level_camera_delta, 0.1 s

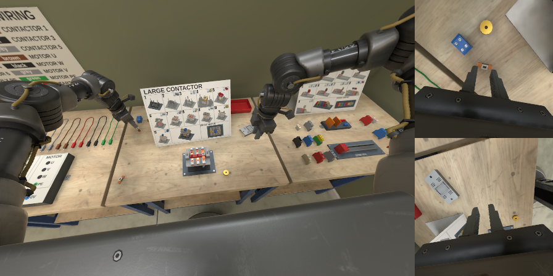R 218 495 368, 0 100 0, 12 0 -99, 20. L -416 594 514, 11 99 10, 65 0 -76, 27. Base. Head -7 55. Camera 647, 0 82 57, 100 0 0

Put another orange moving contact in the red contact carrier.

R500500500 L500502500 B500500500 E500500
